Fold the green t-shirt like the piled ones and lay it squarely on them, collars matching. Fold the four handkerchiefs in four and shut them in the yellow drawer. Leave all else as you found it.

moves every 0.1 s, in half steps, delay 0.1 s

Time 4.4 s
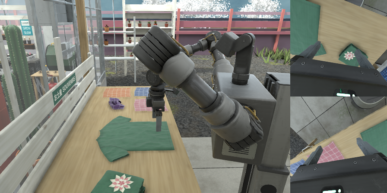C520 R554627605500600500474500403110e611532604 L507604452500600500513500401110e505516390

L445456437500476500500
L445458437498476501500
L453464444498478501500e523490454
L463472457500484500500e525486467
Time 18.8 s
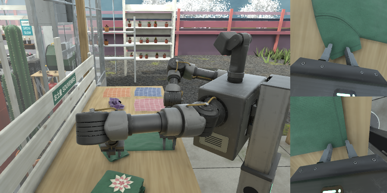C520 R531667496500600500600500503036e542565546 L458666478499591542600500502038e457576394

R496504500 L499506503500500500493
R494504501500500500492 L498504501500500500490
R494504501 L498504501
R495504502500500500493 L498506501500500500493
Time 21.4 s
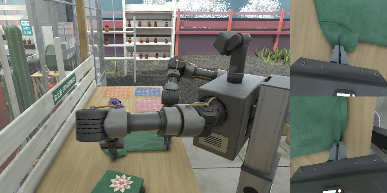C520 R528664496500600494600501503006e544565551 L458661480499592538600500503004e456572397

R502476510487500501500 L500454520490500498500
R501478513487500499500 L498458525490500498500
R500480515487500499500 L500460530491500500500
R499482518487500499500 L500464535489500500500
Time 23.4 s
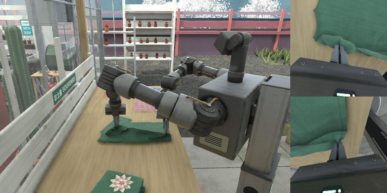C520 R529655518499589455600502502003e571571591 L457644523501600508600499504004e465555459

R501512522487500499500 L501522541492500501500
R500514520487500501500e523518518 L500528539492500501500
R500514520489500500500 L499532538491500500500
R500516515487500499500 L499536533489500500500
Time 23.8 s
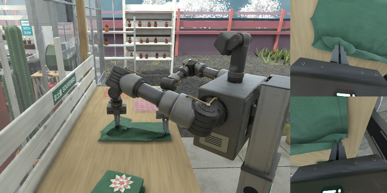C520 R529658522499585447600502502003e576575595 L457650531501600502600499504004e472561472

R499516513487500499500 L500538529489500500500
R500520511485500500500 L499544522489500500500
R501520508486500502500 L498544516489500500500
R502520504487500501500 L500538511492500501500
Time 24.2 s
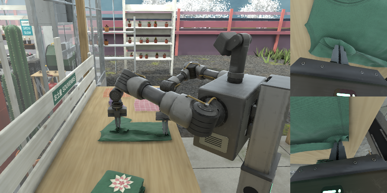C520 R529661524499579438600503502003e579581598 L457658536501600494600499504004e480569485

R502514504 L501528506495500502500
R500508500496500500500
R499502498 L499506498
L499500498
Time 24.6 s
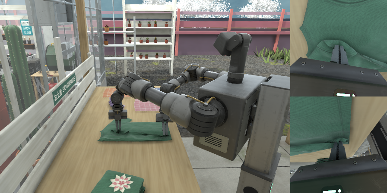C520 R529663525499576435600503502003e580584599 L457662537500600491600500504004e483573489

hold
hold
R501496497 L501494497497502499500
R500492496499498498500 L500490496
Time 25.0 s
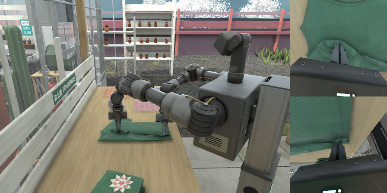C520 R529663525499576435600503502003e580584599 L457662536500600491600500503004e483572489

R501488493497498499500 L501484493497500499500
R500486489495498498500 L502480490496500500500
R501484488493500499500 L501476488493500499500
R501482487492500497500 L502478486493500499500
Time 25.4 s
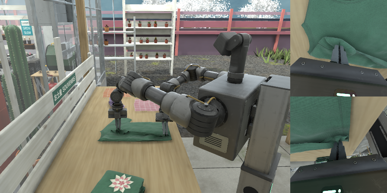C520 R529660523501574433600502503003e580584599 L457658535501599488600500503004e484570489

R502484486490498498500 L502480484491500500500
R502488484490498498500 L500486480489502500500
R502492484488498497500 L500494480489502500500
R501496487487500499500 L502500479488500499500
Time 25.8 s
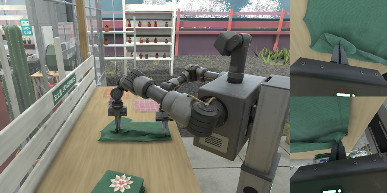C520 R529658520503569428600500503003e580585599 L457655531501598481600500502004e486569491

R501502488487500499500 L502508479487500499500
R501504488489500500500 L501512482487500499500
R502506490491500500500 L502514486489500500500
R502504495494500501500 L500510491
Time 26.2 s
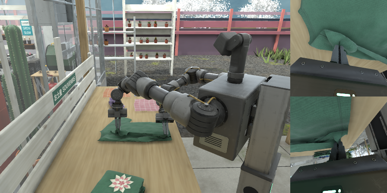C520 R529658518503563422600500504003e581590599 L458657528502596473600499503004e490572495

R501504497 L499506494
hold
hold
hold
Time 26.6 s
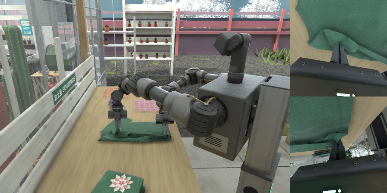C520 R529659517503562421600500504003e582591599 L458658527501596472600499503004e490573495

R500494500504500498500 L499488498
R500488500508500499500 L500476496504500500500
R499480498513500501500 L500460489509500500500
R500478496518500501500 L498450481513500501500
R498478495520500500500 L499448472513500501500
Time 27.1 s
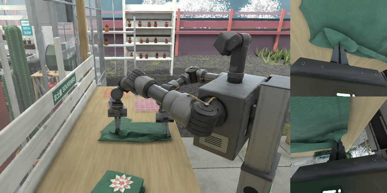C520 R529656517502567426600500503003e580585599 L458652525501597476600500503004e483564487

R499480492522500499500 L499452468515500500500
R498484490524500500500 L500464465520500500500
R499490487527500501500e466448473 L500476461522500499500
R498494481529500500500 L500486452523500498500
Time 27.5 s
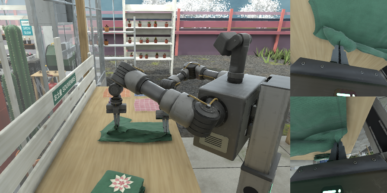C520 R529653516502578437600500503003e575576595 L458644519500599488600500503004e471554467

R500498476529500500500 L501490449524500500500
R501500473529500500500 L502494446524500500500
R499498474527500501500 L502494446524500500500
R502500475526500499500 L502498446523500498500
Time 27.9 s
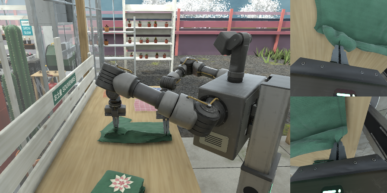C520 R529652511501589455600500503003e565568586 L458642508499600505600500503004e460553443

R501504473524500500500 L503502448522500499500
R501510473524498500500 L501512449520500500500
R499514474522498501500 L500522452518500501500
R498518477521500502500 L501532453517500499500
